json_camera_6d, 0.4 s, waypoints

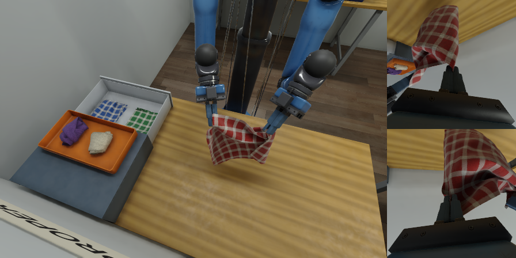R 65 -22 648, 10 99 8, 99 -11 1, 6. L 239 1 597, -49 81 33, 48 56 -67, 4. Base. Camera 885, -4 -54 -84
{"right": {"position": [0.065, -0.022, 0.648], "rotation": [-0.022, -0.082, 0.996, 0.994, -0.106, 0.013], "gripper": 0.006}, "left": {"position": [0.239, 0.001, 0.597], "rotation": [0.730, 0.172, 0.662, 0.479, 0.561, -0.675], "gripper": 0.004}, "base": [0.000, 0.000, 0.000]}

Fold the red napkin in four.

{"right": {"position": [0.039, -0.060, 0.607], "rotation": [0.035, -0.185, 0.982, 0.999, -0.022, -0.039], "gripper": 0.005}, "left": {"position": [0.237, 0.002, 0.616], "rotation": [0.599, 0.068, 0.798, 0.609, 0.608, -0.510], "gripper": 0.004}, "base": [0.000, 0.000, 0.000]}
